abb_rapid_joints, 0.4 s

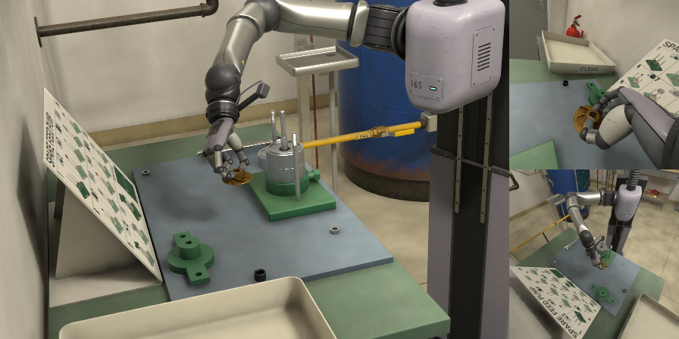R joints 109 50 61 95 112 30 -154, 565 -81 118, -13 45 -88, 96 28 0, 8, tips 14 24 90, 15 53 92, 5 37 54, -8 35 48. Torso joints 778. Base. Camera 1228 890 658, -53 -74 -41, -79 61 -8
MoveAbsJ [108.6,50.3,60.8,94.9,112.4,30.2,-154.3], vmax, fine, tool0;
g_MoveTo 7.7;
Set_thumb [14.0,24.4,90.3];
Set_index [14.7,52.6,92.0];
Set_middle [5.3,36.7,54.0];
Set_ring [-8.5,34.7,48.4];
Set_torso [778.3];
Set_base [0.0,0.0,0.0];

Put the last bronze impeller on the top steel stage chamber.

MoveAbsJ [122.1,63.1,63.4,110.2,113.6,43.1,-152.2], vmax, fine, tool0;
g_MoveTo 0.0;
Set_thumb [15.0,31.5,87.0];
Set_index [16.2,44.1,88.2];
Set_middle [5.3,37.7,52.8];
Set_ring [-8.5,35.8,47.2];
Set_base [-0.2,-0.1,0.0];
